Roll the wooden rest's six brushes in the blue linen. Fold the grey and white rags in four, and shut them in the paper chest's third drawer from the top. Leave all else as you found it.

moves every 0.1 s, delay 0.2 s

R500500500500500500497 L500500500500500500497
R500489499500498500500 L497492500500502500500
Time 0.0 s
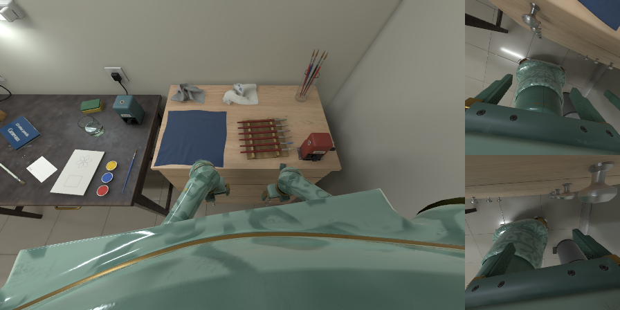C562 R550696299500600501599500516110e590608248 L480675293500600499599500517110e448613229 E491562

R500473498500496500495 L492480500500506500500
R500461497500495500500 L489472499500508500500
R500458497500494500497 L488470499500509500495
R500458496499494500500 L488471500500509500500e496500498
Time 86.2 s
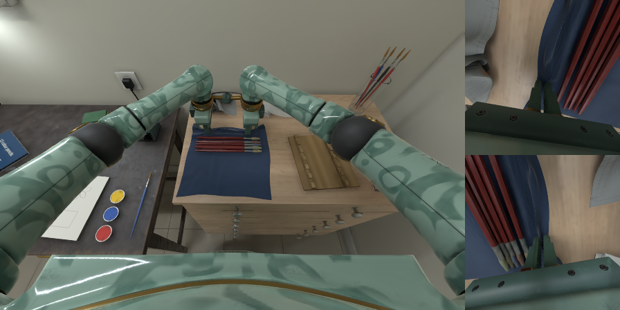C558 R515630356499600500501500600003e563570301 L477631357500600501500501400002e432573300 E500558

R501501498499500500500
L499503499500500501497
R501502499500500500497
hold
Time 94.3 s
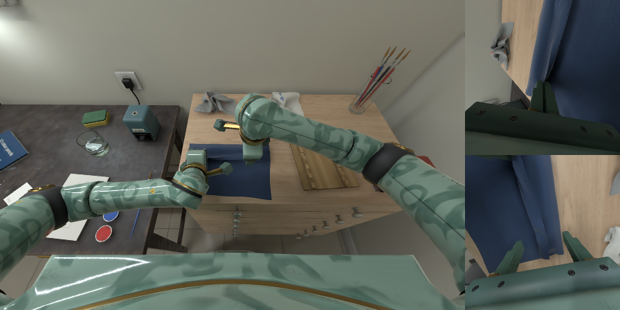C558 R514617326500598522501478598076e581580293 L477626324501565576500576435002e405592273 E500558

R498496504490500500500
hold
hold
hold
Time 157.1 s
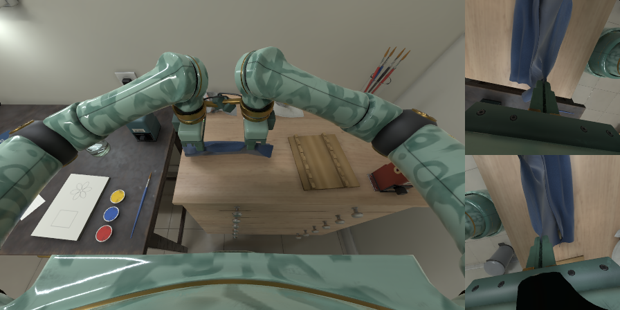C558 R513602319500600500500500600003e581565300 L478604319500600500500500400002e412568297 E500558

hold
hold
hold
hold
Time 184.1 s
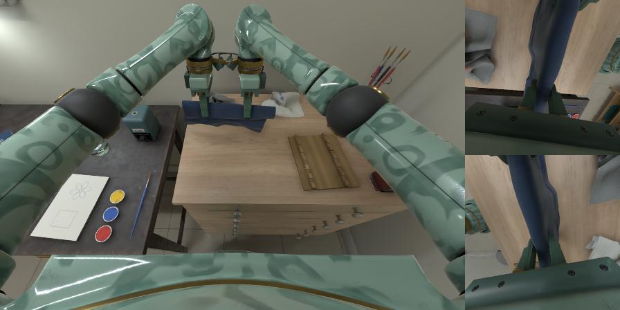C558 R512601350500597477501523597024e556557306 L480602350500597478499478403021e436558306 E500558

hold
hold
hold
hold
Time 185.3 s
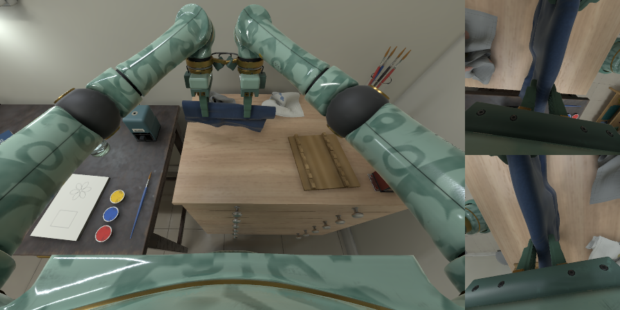C558 R512601350500597477501523597024e556557306 L480602350500598478499478403021e436558306 E500558

hold
hold
hold
hold
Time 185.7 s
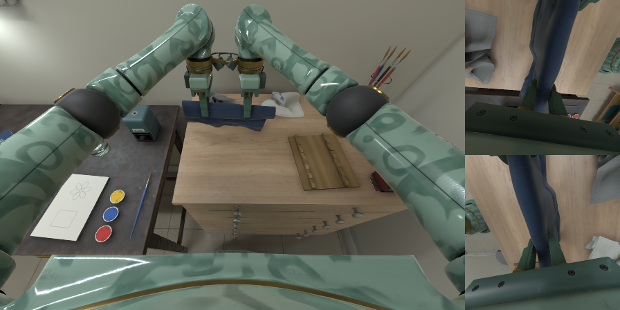C558 R512601350500597477501523597024e556557306 L480602350500598478499478403021e436558306 E500558

R500501493508500500500 L500501494507500500500
R500503487515500500500 L500503487515500500500
R500503482518499500500 L501504483518500500500
R500502483518499500500 L500503483518500500500
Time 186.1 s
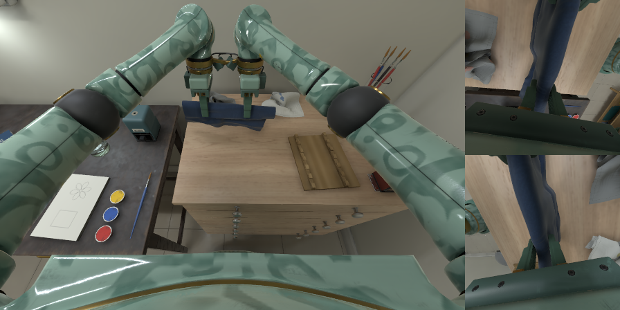C558 R512601350500598481501519598024e559558305 L480602350500598481499481402021e434559305 E500558

R500503484518500500500 L500503484518500500500
R500503484517500500500 L500502484518499500500
R499501483517499500500e516518488 L500502484518500500500
R499501483518499500500 L500502484517500500500
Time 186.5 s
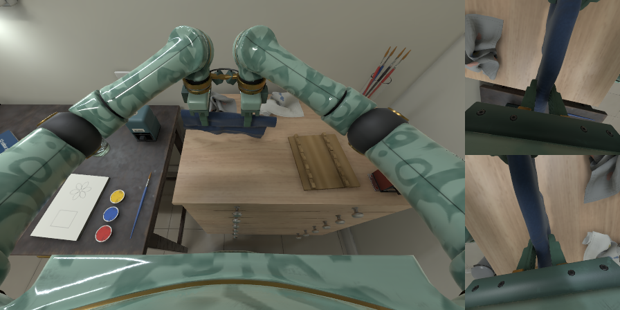C558 R512603343501600508501492600024e571567302 L480604343500600508499508400021e422568300 E500558

R499501483518500500500 L500502484517500500500
R500502485517500500500 L500502485517500500500e490518485
R500505491513499500500 L500505491514500500500
R500509498510499500500 L501509498510500500500
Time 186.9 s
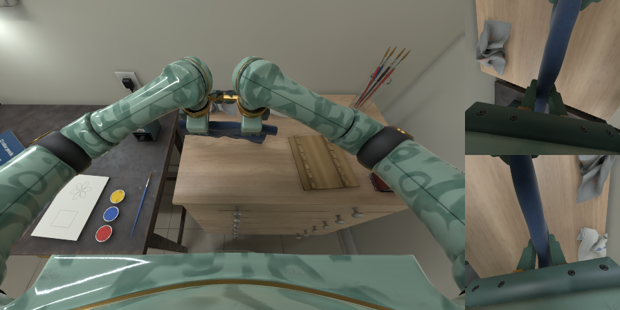C558 R512604337500594534501466594024e578574297 L480605337500594534500534406021e415575294 E500558

R500511502508500500500 L500511503508500500500
R500512503508500500500 L500511503507500500500
R500511502508500500500 L500511502508500500500
R500511502508500500500 L500511502508500500500
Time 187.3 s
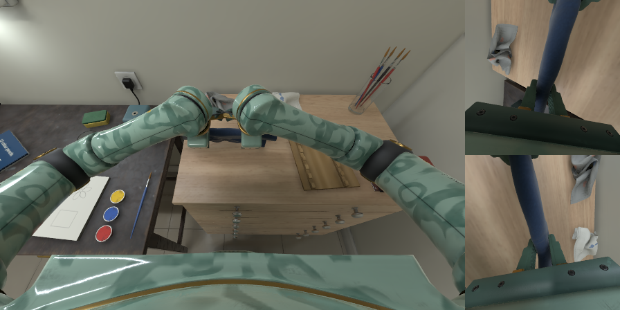C558 R512607335500587549500451587024e580580293 L480608335500587549500549413021e413581289 E500558

R500510505506500500500 L500510505506500500500
R500509508505499500500 L500508509505500500500
R500508510504499500500 L500508510504500499500
R500508509504500500500 L500508510504500499500
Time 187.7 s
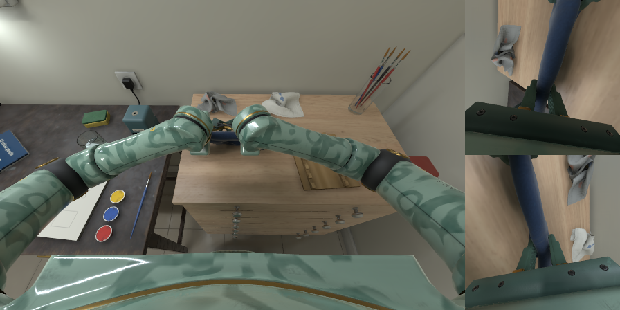C558 R512612337500582558501442582024e581583290 L480613337500582558499558418021e412585286 E500558

R500508509504500500500 L500508510504500500500
R500508510505500500500 L500508510504500500500
R500507511504500500500 L501507511504500500500
R500507512504500500500 L500506512504500500500
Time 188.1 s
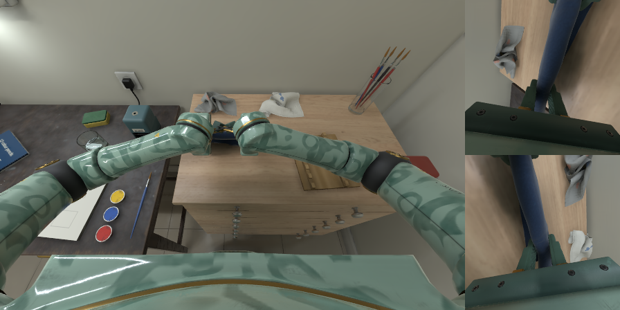C558 R512615341500578562501438578024e582584289 L480616341500578563499563422021e412585285 E500558

R499506514504500500500 L500505514505500499500
R499506514504499500500 L500506514505500499500
R500506513504499500500 L500506514504500500500
R500506513504500500500 L501506513503500500500
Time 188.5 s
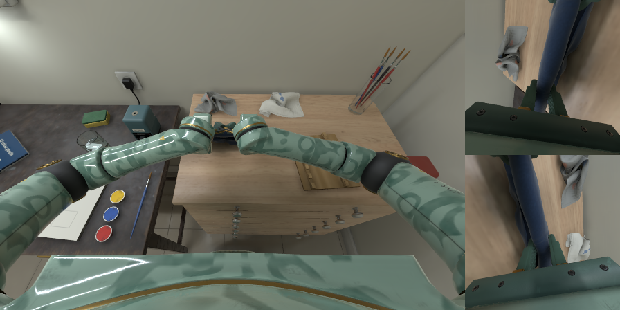C558 R512618346501574567501433574024e581584289 L480620346500574567500567426021e412585285 E500558

R500505512503500500500 L501504512
R500504511 L500503512
R500503511 L500502512501500500500
R500503511 L500502511
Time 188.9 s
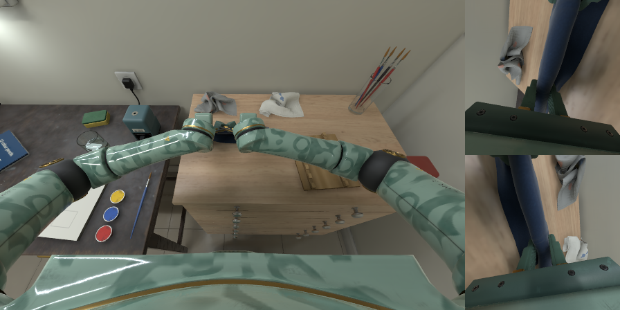C558 R512621352501571570500430571024e580583290 L480622352500571570499570429021e413585286 E500558

R500503511 L500503511
R500503511 L500503511
R500503509 L500502510
R500502507 L500502508
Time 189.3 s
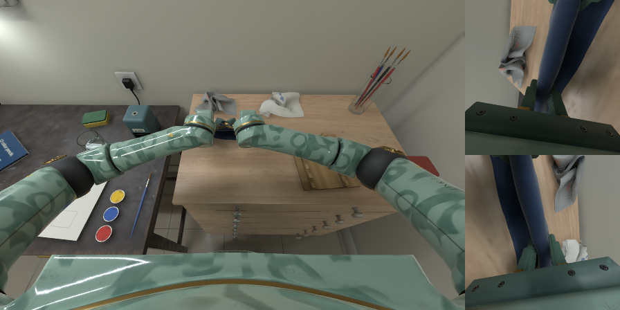C558 R512623357500571571500429571024e579582291 L480624357500571571499571429021e414584287 E500558

R500501507 L500501507
R500501507 L500501507
R500501507 L500501508
R500501507 L501501507
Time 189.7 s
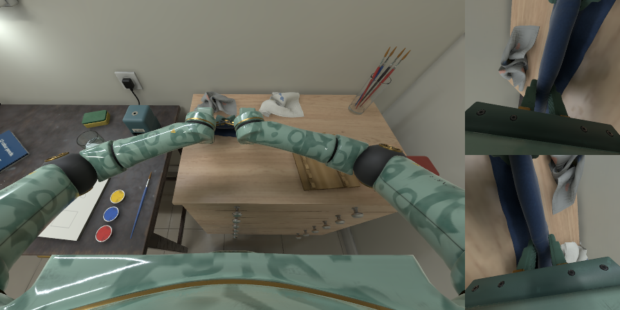C558 R512624361500571571500429571024e578582292 L480625361500571571499571429021e416583288 E500558

L500500504
hold
hold
hold
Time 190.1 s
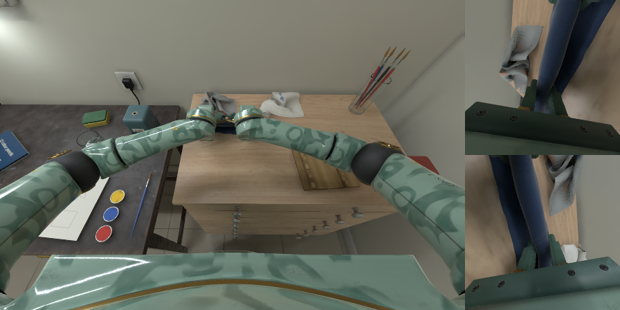C558 R512625364500571571500429571024e577581293 L480626364500571571499571429021e417583289 E500558

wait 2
R500500499506500500500 L500499500506500499500
R500499499512500500500 L500499499512500499500
R500499498514500500500 L500499498514499500500
R500499498514500500500e503506494 L501498498514499500500
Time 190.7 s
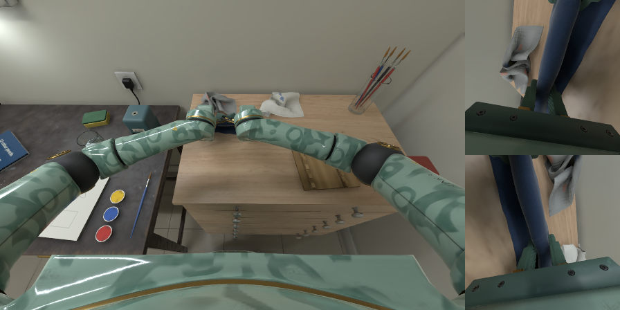C558 R512625364500569573500427569024e577581292 L480626364501569573499573431021e416583289 E500558

R500500498509500500500 L501499498509500500500
L500499499
hold
hold
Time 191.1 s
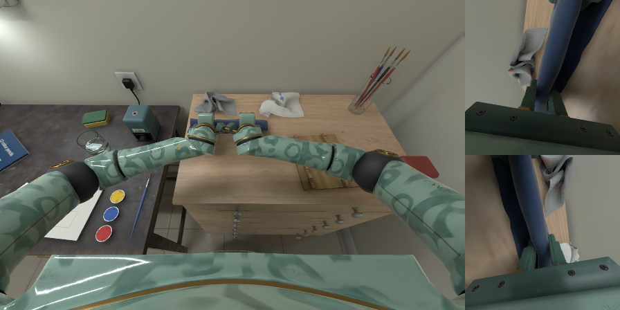C558 R512625363501555584501416555024e578584290 L480626363500555584500584445021e415587285 E500558

R500498500 L501498500
R500497501501500500503 L500497501500500500505
R500496501 L500496501
R500497501500500500512 L500497501500500500513
